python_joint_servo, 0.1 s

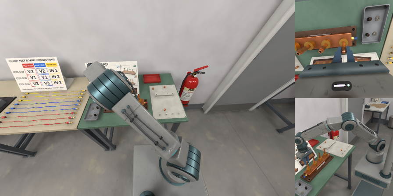R joints -63 43 -31 77 23 65 28, 493 417 141, 1 0 -100, -2 100 0, 15. Torso joints 496. Base. Head -2 50. Camera 0 146 678, 65 -3 -76, -4 -100 0
arm.servo_j([-1.093, 0.754, -0.545, 1.350, 0.397, 1.143, 0.483])
arm.gripper.move(0.015)
torso.move(0.496)
base.move(0.000, 0.000, 0.000)
head.move(-0.042, 0.866)

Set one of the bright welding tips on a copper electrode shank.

arm.servo_j([-1.091, 0.758, -0.543, 1.352, 0.398, 1.142, 0.481])
arm.gripper.move(0.000)
head.move(-0.041, 0.866)
